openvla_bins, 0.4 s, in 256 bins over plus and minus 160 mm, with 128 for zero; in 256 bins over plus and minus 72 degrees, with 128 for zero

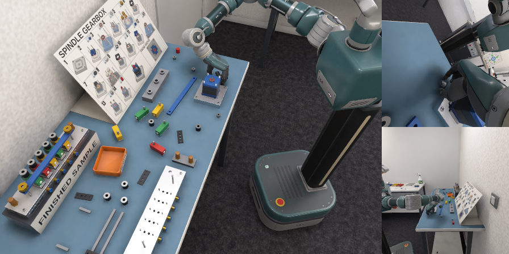R 114 -192 1287, 0 80 60, 100 1 -1, 15, tips 15 26 124, 15 68 125, 7 44 74, -10 40 66, -21 39 60. Base. Camera 915, 0 -61 -79

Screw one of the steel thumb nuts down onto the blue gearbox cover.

128 128 127 128 128 128 15 128 133 128 128 122 128 128 128 128 128 128 128 128 128 128 128 128 128
